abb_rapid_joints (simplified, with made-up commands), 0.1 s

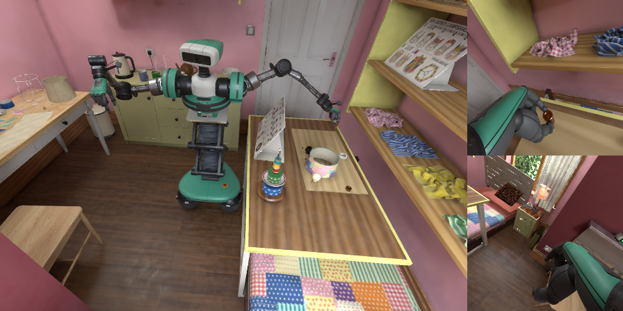R joints 33 76 23 108 91 -100 16, 416 -411 1156, 0 16 -99, 100 10 1, 39, tips 15 10 125, 15 83 126, 6 44 74, -10 40 66, -21 39 59. L joints 49 125 -100 71 91 -27 104, 22 895 911, 28 25 -92, 64 -77 -1, 8, tips 15 -30 124, 16 -61 125, 7 -44 65, -10 -40 59, -21 -39 53. Torso joints 221. Base. Camera 1386 252 1705, -77 -3 -64, -7 100 3
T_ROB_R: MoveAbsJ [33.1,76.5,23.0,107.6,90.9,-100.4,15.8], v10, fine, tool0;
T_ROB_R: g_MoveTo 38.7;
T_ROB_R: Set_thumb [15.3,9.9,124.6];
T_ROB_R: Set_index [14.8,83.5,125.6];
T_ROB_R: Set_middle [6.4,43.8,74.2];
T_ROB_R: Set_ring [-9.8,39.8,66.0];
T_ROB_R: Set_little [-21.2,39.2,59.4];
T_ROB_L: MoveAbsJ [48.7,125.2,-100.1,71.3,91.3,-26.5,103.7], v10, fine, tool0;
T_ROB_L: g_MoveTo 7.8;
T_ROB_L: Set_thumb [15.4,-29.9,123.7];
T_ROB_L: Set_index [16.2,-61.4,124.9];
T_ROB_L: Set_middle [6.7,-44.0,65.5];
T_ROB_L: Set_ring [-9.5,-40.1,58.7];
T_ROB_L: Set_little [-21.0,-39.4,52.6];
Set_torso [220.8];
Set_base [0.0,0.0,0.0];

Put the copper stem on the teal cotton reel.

T_ROB_R: MoveAbsJ [33.1,76.4,23.0,107.6,90.9,-100.4,15.8], v10, fine, tool0;
T_ROB_R: g_MoveTo 38.8;
T_ROB_R: Set_thumb [15.3,9.7,124.6];
T_ROB_R: Set_index [14.8,84.0,125.6];
T_ROB_R: Set_middle [6.4,43.8,74.3];
T_ROB_R: Set_ring [-9.8,39.8,66.2];
T_ROB_R: Set_little [-20.7,39.1,59.0];
T_ROB_L: MoveAbsJ [46.6,129.6,-92.9,79.8,88.4,-26.3,101.2], v400, fine, tool0;
T_ROB_L: g_MoveTo 0.0;
T_ROB_L: Set_thumb [16.1,-39.8,121.1];
T_ROB_L: Set_index [17.4,-52.3,122.1];
T_ROB_L: Set_middle [6.7,-44.0,63.9];
T_ROB_L: Set_ring [-9.5,-40.9,57.5];
T_ROB_L: Set_little [-20.9,-40.2,51.5];
Set_base [-0.1,0.0,0.0];
